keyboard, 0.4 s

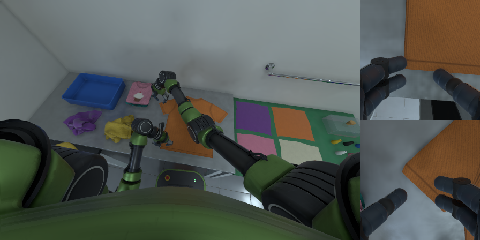R -136 717 539, 0 100 -1, 96 0 -27, 30, tips 0 -23 145, 12 24 146, -12 24 146. L -100 727 222, 0 100 0, 99 0 -17, 29, tips 0 23 145, 12 -23 146, -12 -23 146. Base. Head 5 62. Camera 784, 0 88 47, 100 0 0

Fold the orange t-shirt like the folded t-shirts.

R> f28 w2 i1 e7 x1 thumb 0 -9 3 index 0 4 2 middle 0 4 2 L> f22 w2 e1
